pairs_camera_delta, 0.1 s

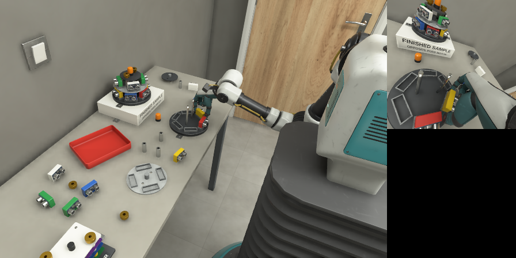R 29 -73 1208, -21 82 53, -58 -54 61, 38, tips 14 10 124, 15 82 125, 6 44 67, -10 41 58, -22 41 54. Base. Camera 737, 7 -78 -63

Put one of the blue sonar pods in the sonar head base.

position x=+0 y=-2 z=-1 rotation rx=+0.0 ry=+0.2 rz=+0.2 grip=-1 thumb thumb_x=+1 thumb_y=+1 thumb_z=+0 index index_x=+0 index_y=+1 index_z=+0 middle middle_x=+0 middle_y=-1 middle_z=+5 ring ring_x=+0 ring_y=+0 ring_z=+4 little little_x=+1 little_y=-1 little_z=+4 | base forward=+0 left=+0 turn_left=+0.0
